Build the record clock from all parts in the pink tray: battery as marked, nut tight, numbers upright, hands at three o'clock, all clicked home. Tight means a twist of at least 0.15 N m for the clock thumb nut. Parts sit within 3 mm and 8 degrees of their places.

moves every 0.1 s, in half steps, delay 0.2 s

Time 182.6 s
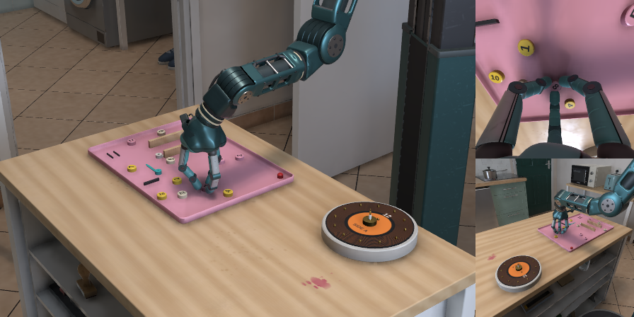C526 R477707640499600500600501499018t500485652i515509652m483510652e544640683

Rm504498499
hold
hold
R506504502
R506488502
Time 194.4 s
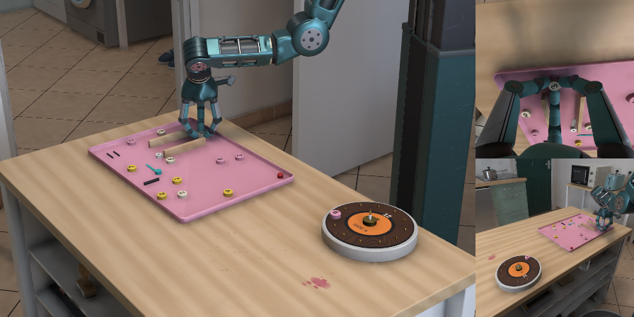C526 R472707711499600500502500400018t500482652i515508652m485509652e538642703

R506444499500514547500
R514430498493542550500
R516428492481568543500
R518436479469576542500
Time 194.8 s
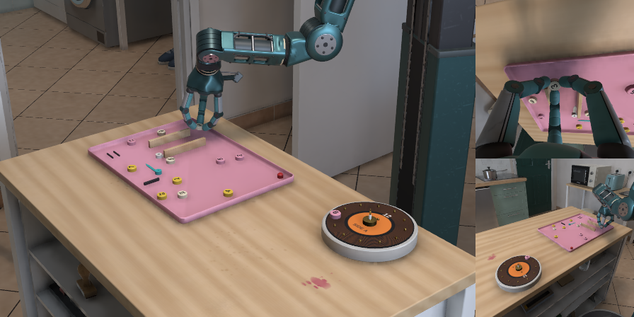C526 R472700711479598501495500400019t500482652i515509652m485509652e547645704

R526450465462574544500
R538466451452568544500
R551478441443564540500
R560490432435560524500
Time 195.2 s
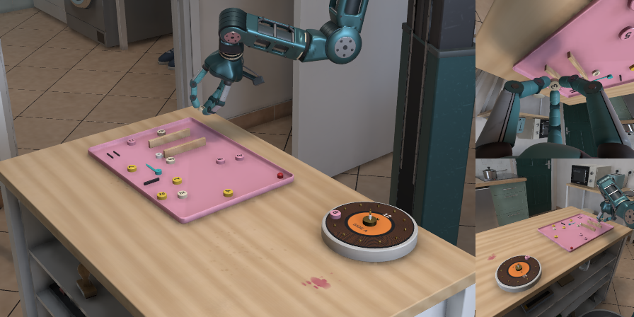C526 R477686704446584497448464423019t500482652i515509652m485509652e562648706

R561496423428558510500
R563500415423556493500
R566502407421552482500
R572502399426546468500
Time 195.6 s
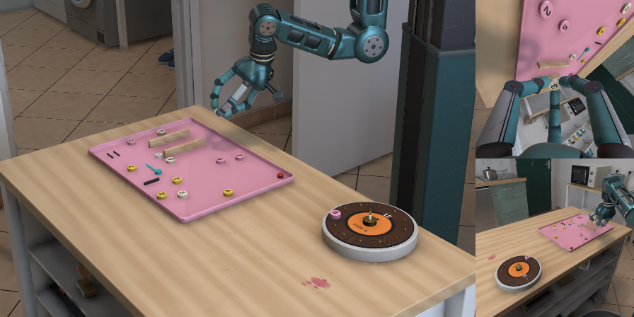C526 R490685688434574486430433476019t500482652i515509652m485509652e576649709

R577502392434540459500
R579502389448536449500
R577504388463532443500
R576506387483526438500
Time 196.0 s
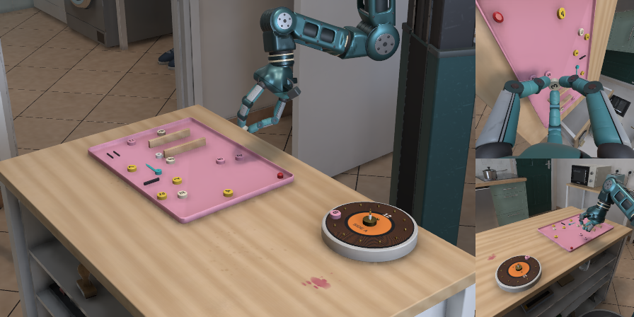C526 R506685667448580470415454527018t500483652i514508652m485509652e580648711

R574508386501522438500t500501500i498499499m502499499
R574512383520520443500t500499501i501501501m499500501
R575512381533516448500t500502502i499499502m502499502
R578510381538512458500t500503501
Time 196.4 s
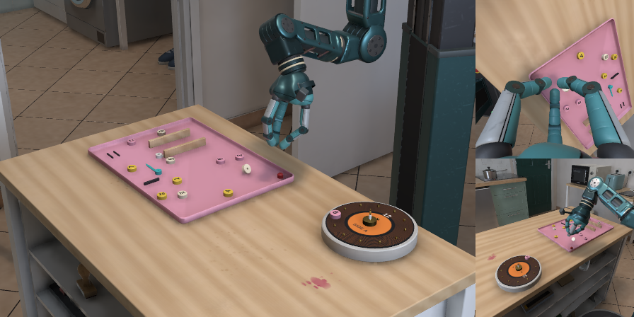C526 R522687644479595476411491544012t500485651i512507651m488507651e568649705

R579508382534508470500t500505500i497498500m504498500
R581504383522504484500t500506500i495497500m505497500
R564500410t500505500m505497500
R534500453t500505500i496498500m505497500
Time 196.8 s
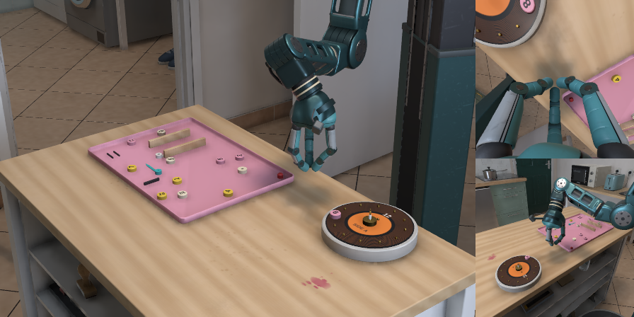C526 R539689621499600500413499549005t500490653i509505652m491505653e557645685

R507500488t500502499i498499499m502499499
Rt500505498i494497497m506496497
R496500505500502500500m506496496
R469504532500518500500t500500499i498499498m502499498
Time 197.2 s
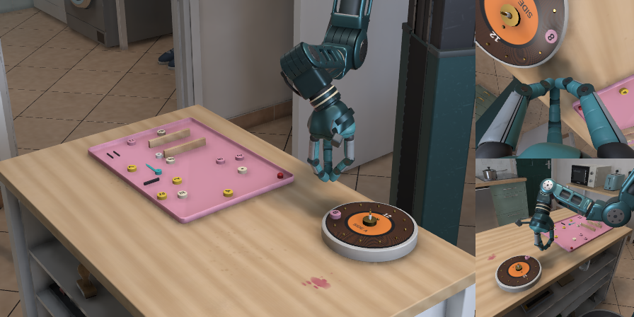C526 R543689616500600500413500549000t500492653i507504653m493504653e558643682

R430508568498540499500t500489500i508505500m492505500
R403510595497554500500t500481500i516509500m483510500
R397510603500556500500t500481500i517510500m483510500
R397512603500556500500i512507500
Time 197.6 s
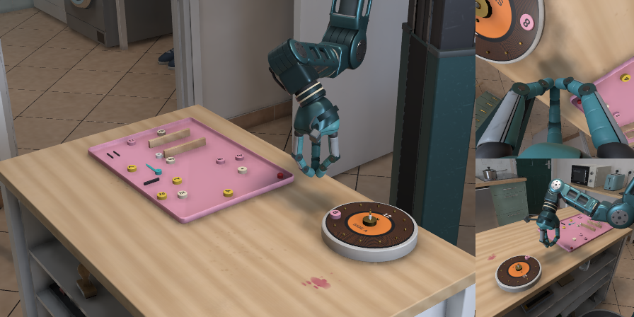C526 R532690627500600500426501568016t500482653i513508652m487508653e558646691

R398512599502558501500
R398512599502558501500
R401512598502556501500
R419534580502548501500
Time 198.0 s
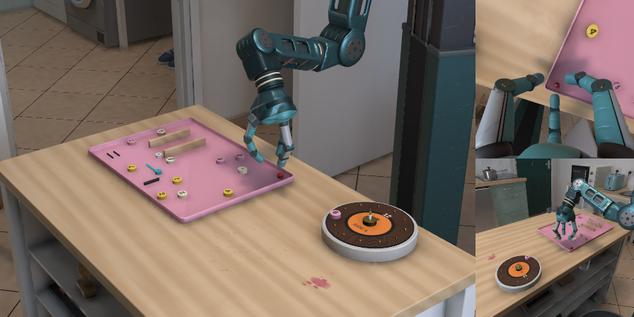C526 R513692645501600499454501589041t500471653i525514652m476514653e558647698

R445558554503536502500
R473552527503520502500
R488524509
R497504500
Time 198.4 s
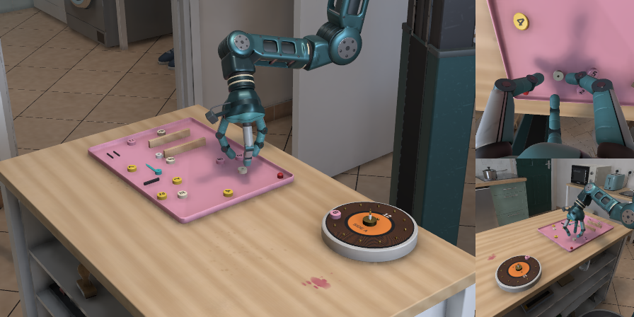C526 R499701660501600500484500599042t500471653i525515652m475514653e557647702

hold
Rt500502500i499499500m502499500
R500508500t500505500i496498500m505497500
R500518500t500505500
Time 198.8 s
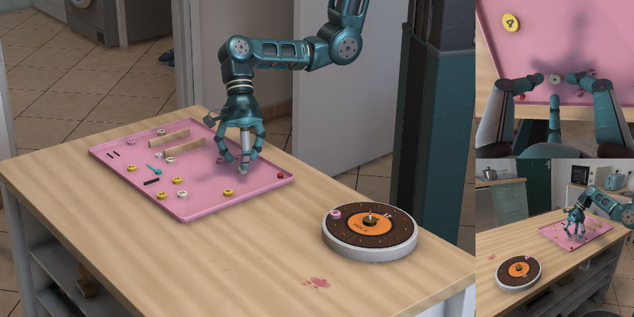C526 R498702660500600500485500599042t500471653i525515652m475514653e557647702

R502522501t500505500i496498500m505497500
R500520500t500505500i496498500m505497500
R500518500t500505500i496498500m505497500
R500518500t500505500i496498500m505497500
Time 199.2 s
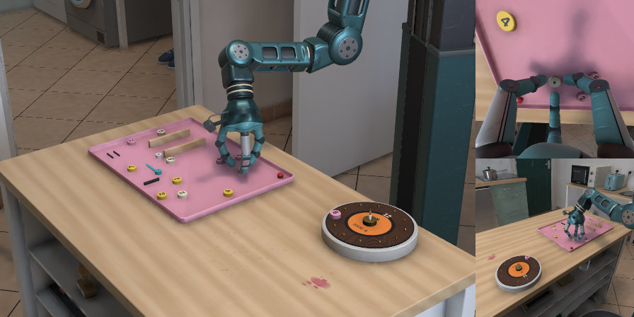C526 R498705660500600500485500599029t500478653i521512652m481511653e557647702

R500516500t500505500i496498500m505497500
R500514500t500505500i496498500m505497500
Rt500501500i496498500m501500500
Rt500502499i497499499m503498499
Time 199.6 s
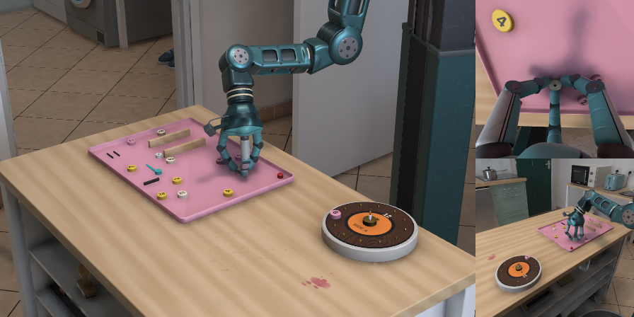C526 R498707660500600500484500599020t500482653i517510653m486508653e557647702

Rt500504498i496498498m505497498
R502516501
Rm504497498
hold
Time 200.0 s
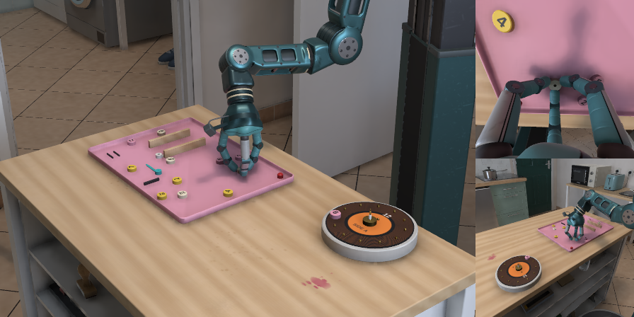C526 R498707660500600500484500599018t500483652i516509652m486508652e557647702

hold
R500504503
R500490503
R499468504
R493450510500504500500
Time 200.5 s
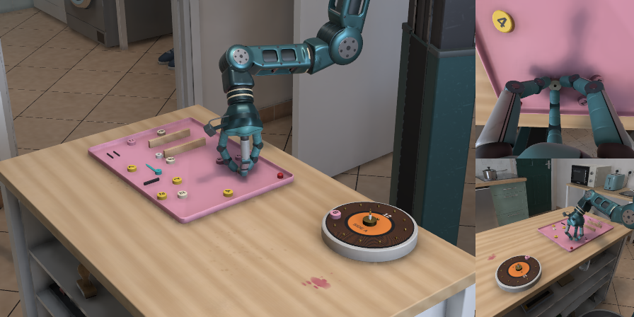C526 R498707660500600500484500599018t500483652i516509652m486508652e557647702

R471454536500516500500
R445468561500526500500
R428484581500532500500
R422496586500532500500
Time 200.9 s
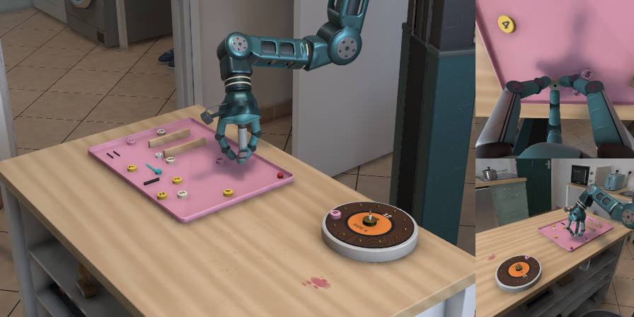C526 R496700663500600500489500599018t500483652i516509652m486508652e556647703

R422502589500532500500
R426502584502530501500
R439508572502526501500
R454514553502520501500
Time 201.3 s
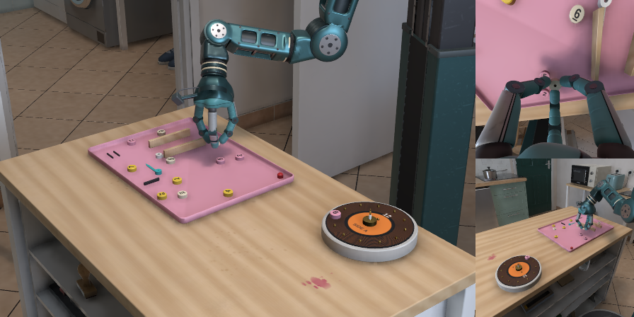C526 R479698683500600499514501599018t500483652i516509652m486508652e546645706

R475512531500512500500
hold
R500502500
hold
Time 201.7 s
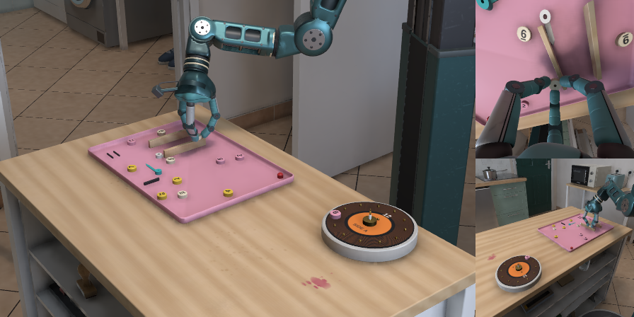C526 R471700692500600499526501596018t500483652i516509652m486508652e541643708

hold
hold
hold
R501504498
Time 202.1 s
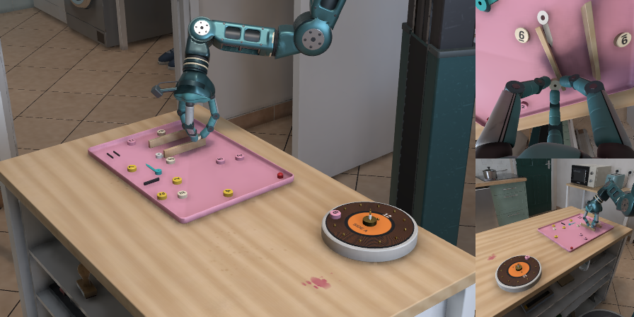C526 R471700692500600499526501597018t500483652i516509652m486508652e541643708

R500508497
R500510497
R498506499
R500504500
hold
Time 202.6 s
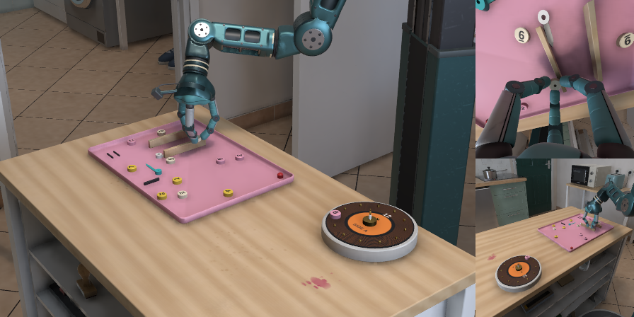C526 R471701692500600499526501597018t500483652i516509652m486508652e541643708

hold
hold
Rt500502499i498499499m502499499
Rt500499500i499500500m501500500
Ri501501500m499501500
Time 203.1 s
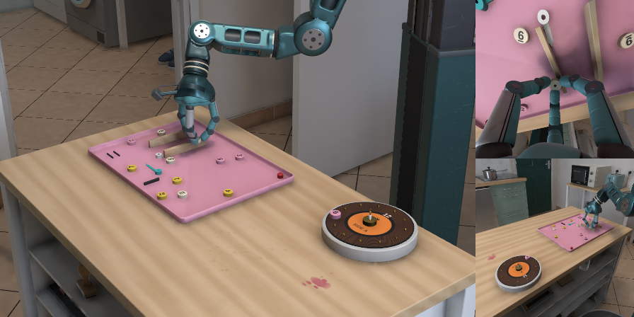C526 R471702692500600499526501597018t500483652i516509652m486508652e541643708

Rt500498500i502501500m498501500
Rt500498500i502501500m498501500
Rt500497500i503502500m497501500
Rt500492500i507504500m492505500
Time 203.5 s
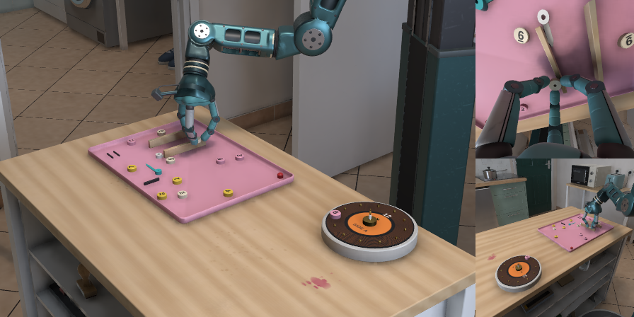C526 R471702692500600499526501597022t500481653i518510652m484509652e541643708

Rt500492500
hold
Rm497502500
hold
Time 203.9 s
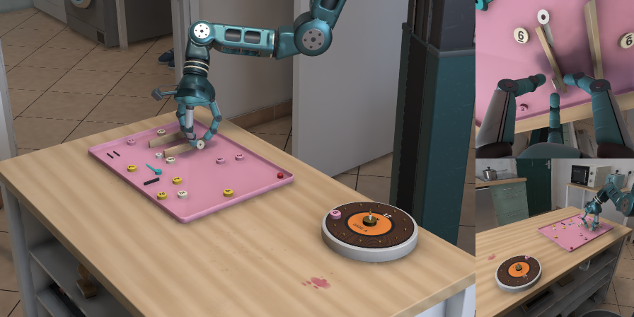C526 R471702692500600499526501597038t500472653i524514652m477513652e541643708

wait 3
R507500490
R514502481
R518504476
R517502477
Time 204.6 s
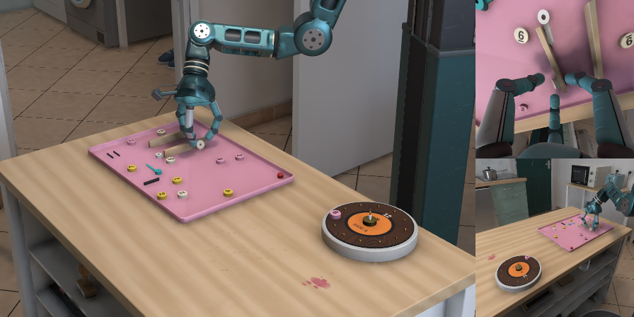C526 R471702691500600499526501597040t500472653i525514652m476514652e542643708

R517502477
R515504479i498499500
R514504481i497498500
R513502482
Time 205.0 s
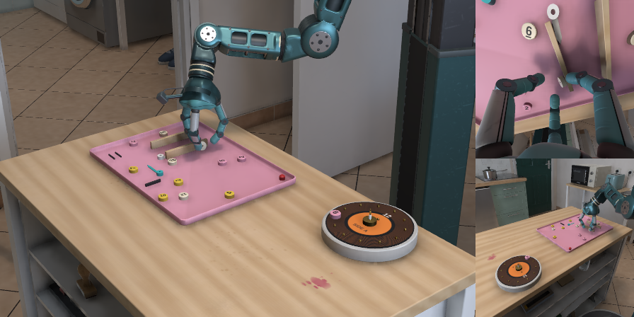C526 R475702686500600500526500597042t500472653i527515653m475514652e546645706

R513498485i496498499
R511494488
R501486498
R492480507i497498499
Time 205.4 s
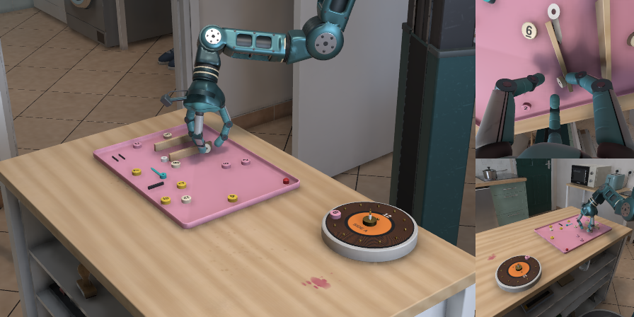C526 R478702683500600500526500597041t500472653i526515653m475514652e548646706

R491484508i501500500
R496494505
hold
hold
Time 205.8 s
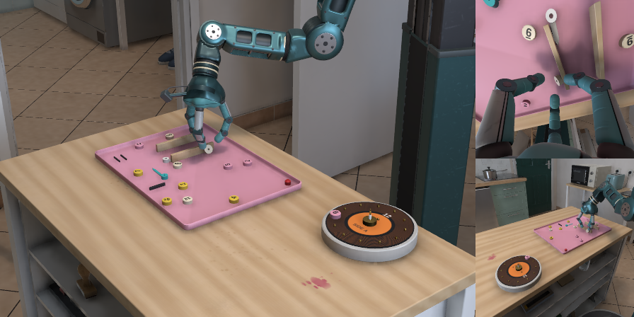C526 R477699683500600499526501597039t500472653i523513652m475514652e547645706

R522504487
R541508478
R537510480
R517510490
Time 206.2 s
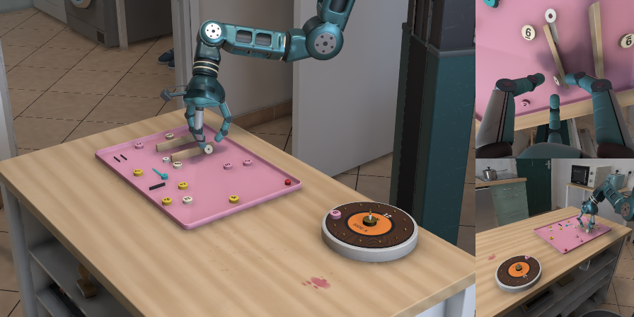C526 R479700682500600499526501597040t500472653i524514652m475514652e551646706

R502510497
R500510500
hold
R500502500
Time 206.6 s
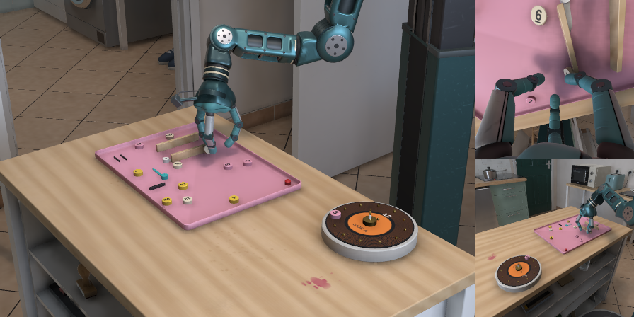C526 R483702680500600499526501597040t500472653i524514652m475514652e553647706

R502502497
R505502496
R506502495
R508500493
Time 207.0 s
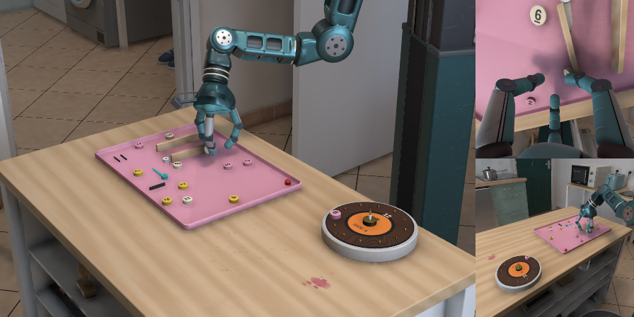C526 R483702680500600499526501597040t500472653i524514652m475514652e553647705

R509500492
R509500492
R509500492
R509500492
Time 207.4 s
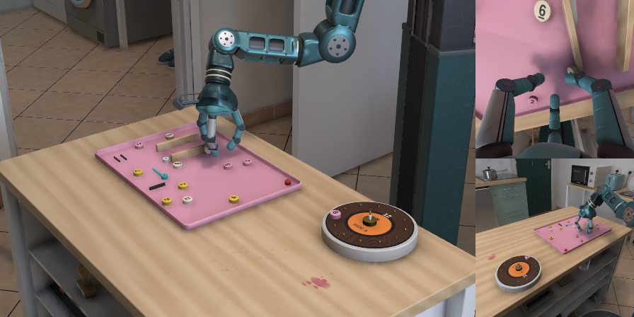C526 R485702678500600499526501597040t500472653i524514652m475514652e555647705

R508496493
R506490495
R505482496
R504480498
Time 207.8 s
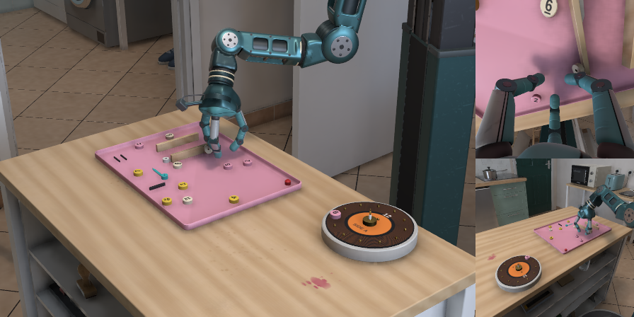C526 R486702677500600499526501597040t500472653i524514652m475514652e556647705

hold
R500496500
hold
hold
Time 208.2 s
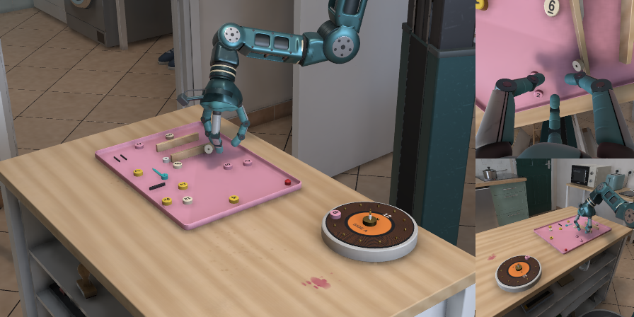C526 R487699676500600499526501597040t500472653i524514652m475514652e556647705

R482500514
R468500526
R470504527
R482508521
R493510512
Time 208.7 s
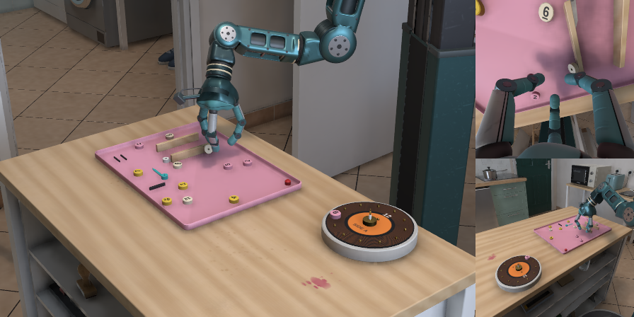C526 R483699680500600499526501597040t500472653i524514652m475514652e552647706

R499510504
R501510498
R501508498
hold
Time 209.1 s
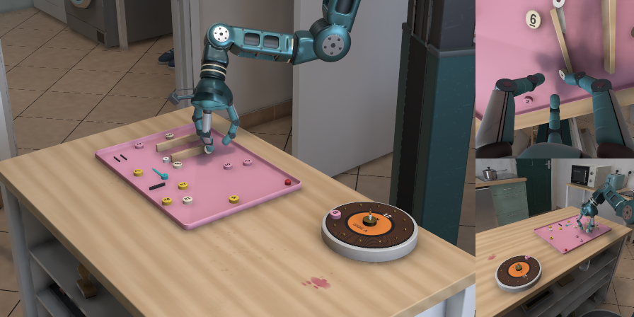C526 R482701682500600499526501597040t500472653i524514652m475514652e552646706

R501502498
R504500495
R506500492
R507500490
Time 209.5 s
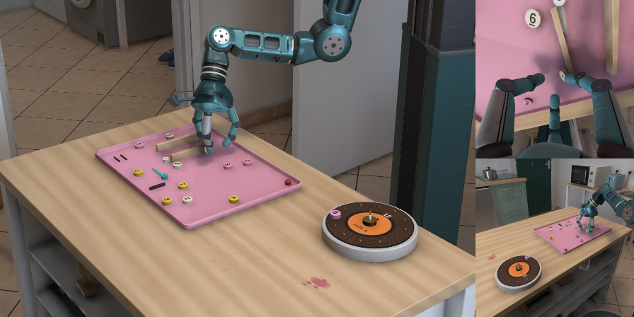C526 R482702682500600499526501597040t500472653i524514652m475514652e552646706

R508502489
R508502489
R508502489
R509502487
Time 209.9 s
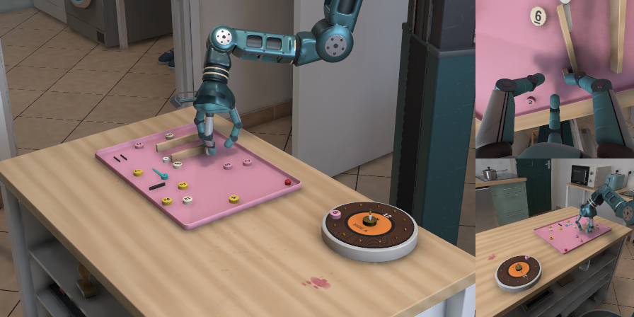C526 R483702679500600499526501597040t500472653i524514652m475514652e553647705

R509504487i501501501
R507502488
R507502488i502501502
R507496490
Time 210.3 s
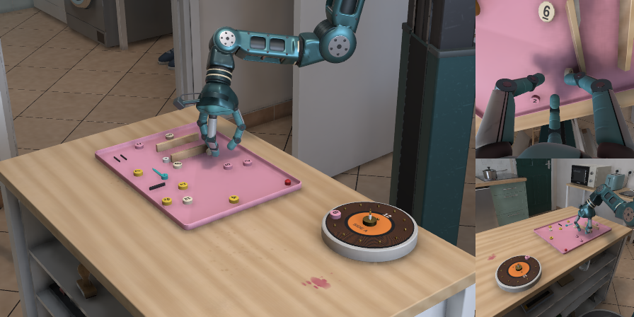C526 R485702677500600500526500597039t500472653i523514652m475514652e555647705

R506490492i501501501
R504490495i500500499
hold
hold
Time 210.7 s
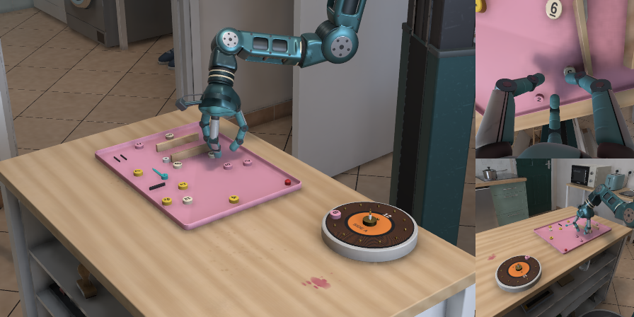C526 R486701675500600499526501597041t500472653i525515654m475514652e556647705

hold
R491498508500466500500t500498500i501501500m499501500
R484498518502434501500
R479498522500416500500t500499500
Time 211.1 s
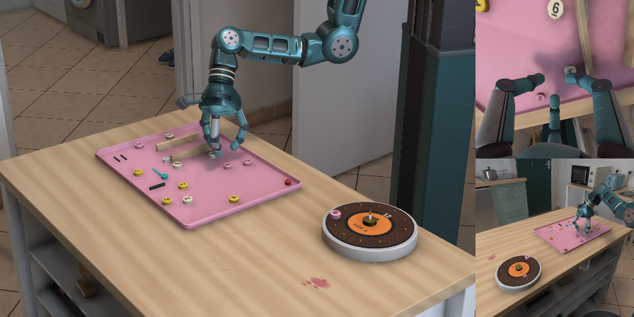C526 R486701675500600500518500598041t500471653i525514652m475514652e554647705

R479502522501416498500
R480504520500422500500
R484508515500434500500
R491506508500458500500
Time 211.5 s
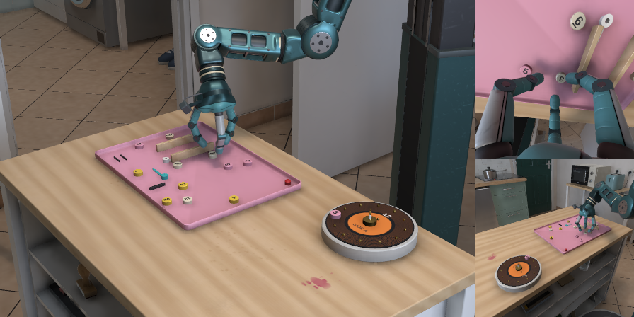C526 R482701680500600500462500592043t500470653i526515653m474515652e541643704

hold
hold
hold
R500512500t500505500i496497500m504497500
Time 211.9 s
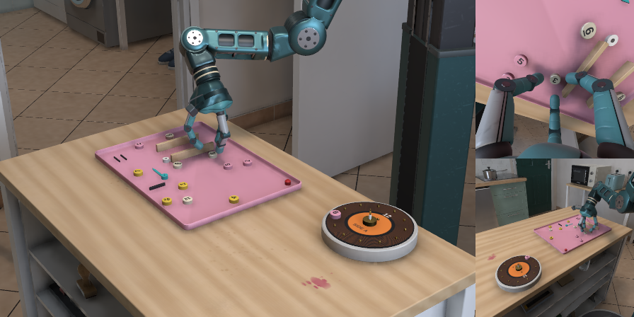C526 R481702681500600500445500584043t500470653i526515653m474515652e537641704

R500522503
R500524503t500505500i496497500m504497500
R500520500t500505500i495497500m504497500
R500518500t500505500m504497500
R500516500t500505500i495497500m504497500
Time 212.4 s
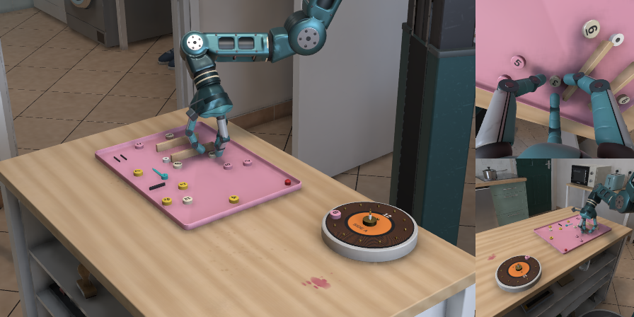C526 R481705681500600500446500584033t500476653i522513653m479512652e536641704

R500514500t500505500i495497500m505497500
R500516500t500505500
Rt500505500i496497500m504498500
Rt500501500i499499500m501500500
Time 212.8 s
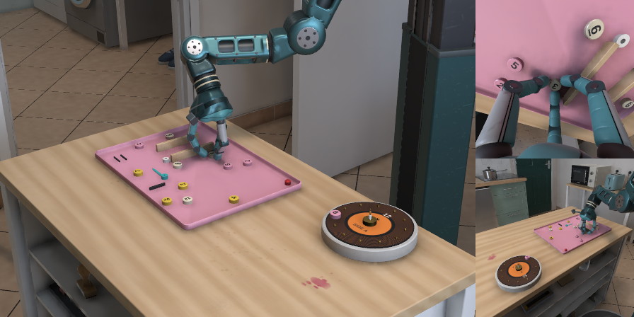C526 R481707681500600500445500584022t500481653i517510652m483510652e536641704

Rt500503498i495497498m504498498
R502518501
Ri496498498
hold
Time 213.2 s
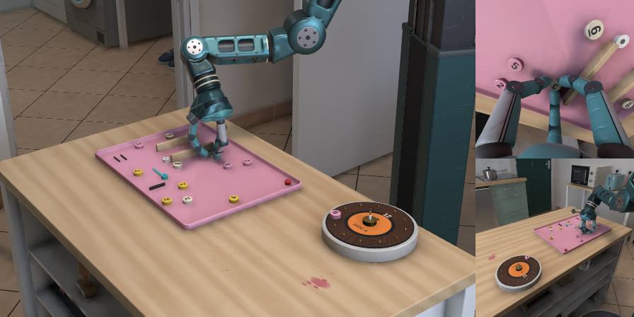C526 R481707681499600499445500584019t500483652i515509652m484509652e536641704

hold
R502504501
R503490502501502498500
R503462500501510498500
R505432494500518500500
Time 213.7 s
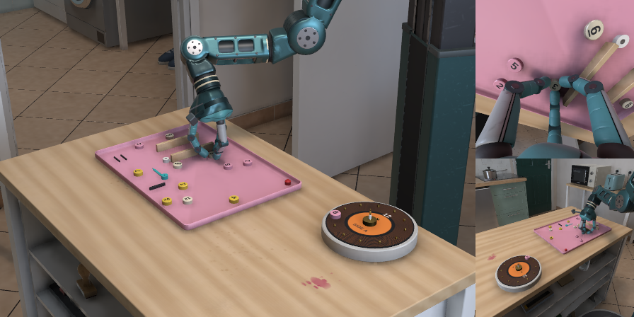C526 R481707681500600500446500584019t500483652i515509652m484509652e536641704

R526416472500530500500
R549420447500536500500
R572448419500532500500
R584478403498524499500
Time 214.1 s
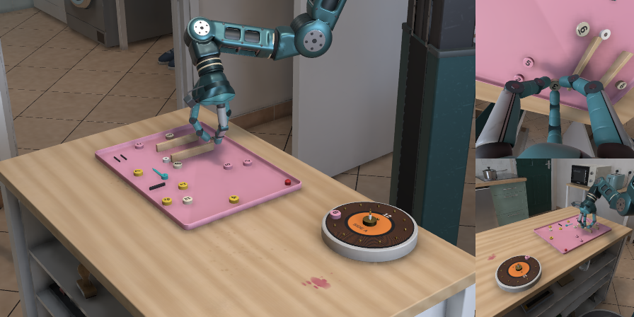C526 R485692676500600500462500593019t500483652i515509652m484509652e543644703

R591496396500514497500
R591500396498508499500
R591502396500502500500
R591502396498498499500
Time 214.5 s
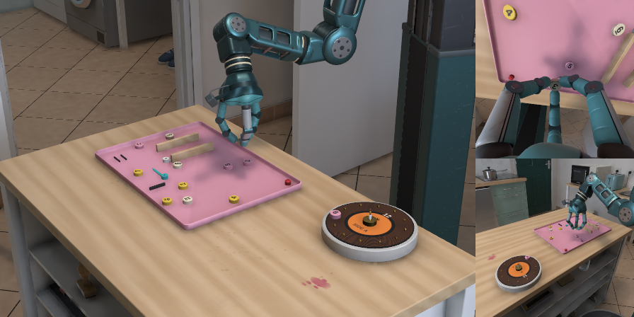C526 R503689656500600500474500596019t500483652i515509652m484509652e556647700

R590500395498492499500
R590500395497490500500
R590500395497488500500
R590500395498486499500
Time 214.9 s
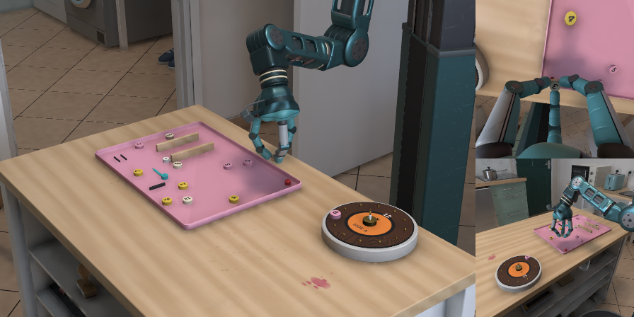C526 R521689634500600501470499595019t500483652i515509652m484509652e561647697

R589500396498484499500
R589500396498482499500
R590500395498480499500
R590500395498480499500
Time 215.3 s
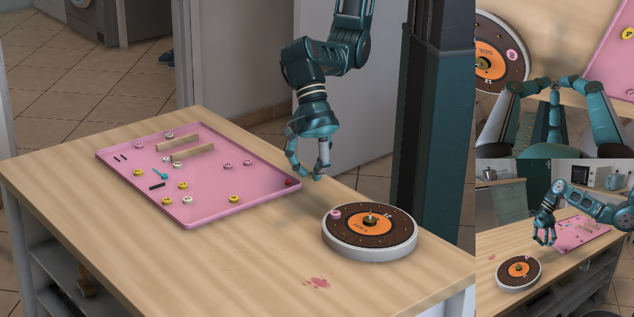C526 R540689613500600500460500592019t500483652i515509652m484509652e561646687

R590500395498480499500
R589498396497480500500
R589500396499480502500
R585508401500480500500
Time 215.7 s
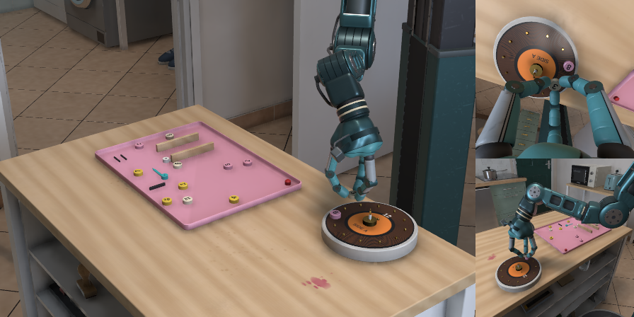C526 R556689595500600500449500586019t500483652i515509652m484509652e562642675

R563536427498486499500
R535560459498492499500
R512550484
R501520496
